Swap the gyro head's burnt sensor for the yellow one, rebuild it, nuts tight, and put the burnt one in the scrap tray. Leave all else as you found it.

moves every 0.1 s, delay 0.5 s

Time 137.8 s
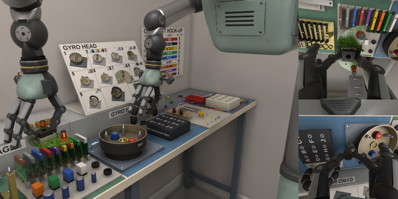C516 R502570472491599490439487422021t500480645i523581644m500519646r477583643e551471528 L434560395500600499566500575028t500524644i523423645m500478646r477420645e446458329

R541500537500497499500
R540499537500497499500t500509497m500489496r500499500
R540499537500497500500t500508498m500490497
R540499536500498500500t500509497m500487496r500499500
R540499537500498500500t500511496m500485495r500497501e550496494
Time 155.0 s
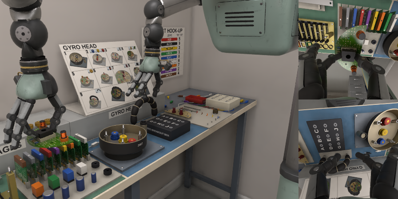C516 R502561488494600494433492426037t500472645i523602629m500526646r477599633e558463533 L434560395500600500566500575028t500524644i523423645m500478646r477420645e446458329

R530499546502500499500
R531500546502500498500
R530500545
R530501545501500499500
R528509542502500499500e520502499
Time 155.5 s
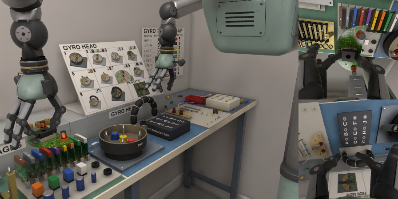C516 R519561514496600496433495426037t500472645i523602629m500526646r477599633e582461541 L434560395501600499566500575028t500524644i523423645m500478646r477420645e446458329

R523521536502500499500e513509500
R517531525501500499500
R510539513
R504539505
R501531500
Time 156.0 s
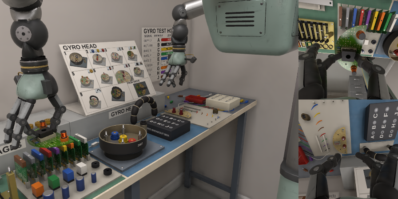C516 R535562539499600498433498426037t500472645i523602629m500526646r477599633e602461543 L434560395500600499566500575028t500524644i523423645m500478646r477420645e446458329

R501519499 Lt500487496m500523490
R502508499
R501500499
hold
hold
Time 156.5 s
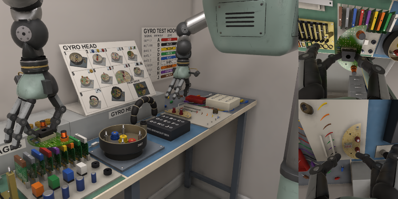C516 R541580549500600499433500426037t500472645i523602629m500526646r477599633e604469543 L434560395500600499566500575028t500524644i523423645m500478646r477420645e446458329

hold
hold
R500499499
R499499499
hold
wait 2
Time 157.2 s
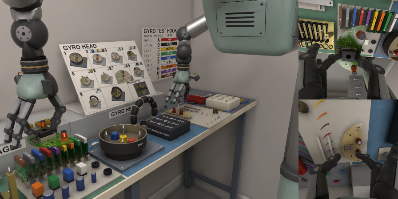C516 R541584549500600500433500426037t500472645i523602629m500526646r477599633e603471543 L434560395500600499566500575028t500524645i523423645m500478645r477420645e446458329

R501508498
R501517498
R502519498
R501517499
R501514500
R501512500e493505499
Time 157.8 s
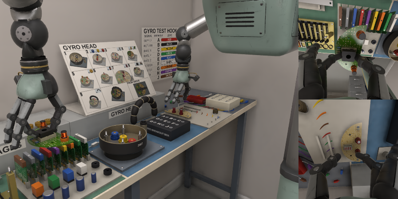C516 R540584549500600500433500426037t500472645i523602629m500526646r477599633e602471543 L434560395500600499566500575028t500524645i523423645m500478645r477420645e446458329

R501507499e493501500
hold
hold
R501498500
hold
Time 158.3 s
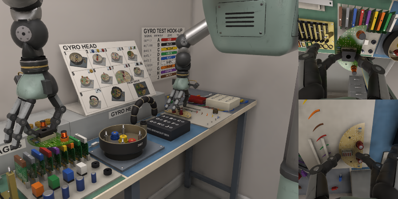C516 R541593548500600499433500426037t500472645i523602629m500526646r477599633e600476543 L434560395500600499566500575028t500524645i523423645m500478645r477420645e446458329

hold
Rt500503500m500497500r500504497
Rt500504500m500496500
Rt500504500m500496500
Rt500504500m500496500
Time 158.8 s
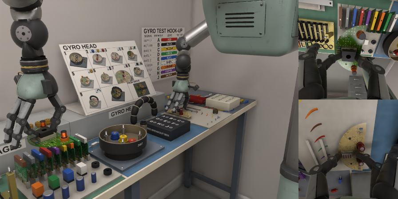C516 R541595548500600500433500426037t500472645i523602629m500526646r477599633e598476543 L434560395500600499566500575028t500524645i523423645m500478645r477420645e446458329

Rt500504500m500496500
Rt500504500m500496500
Rt500504500m500496500
Rt500499500m500496500
Rt500502499m500495498r500499500
Rt500508497i500497502m500487495r500497503
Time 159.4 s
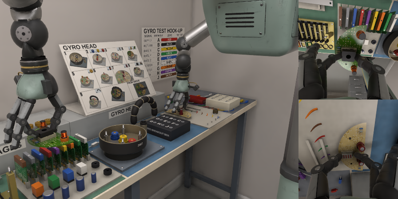C516 R541595548500600500433500426030t500475644i523602629m500523646r477602630e598476543 L434560395500600499566500575028t500524645i523423645m500478645r477420645e446458329

Rt500515495i500494505m500481492r500494505
Rt500515495i500494505m500481492r500494505
R501495499i500494505m500480492r500492506
R501488499t500514495i500494505r500494504
R500479500i500493505r500497502
R501472500i500494504
R500462499
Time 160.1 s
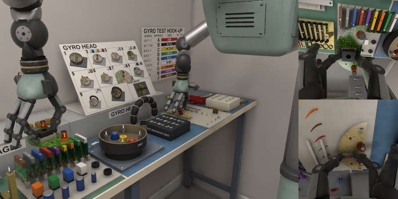C516 R541595548500600500433500426021t500479644i523599632m500517646r477601631e598476543 L434560395500600499566500575028t500524645i523423645m500478645r477420645e446458329

R500453499500501500500i500496502
R499449496i500496502
R495449490i500496502e502478499
R488456479i500495503r500502498 Lt500485496m500522492
R480469466
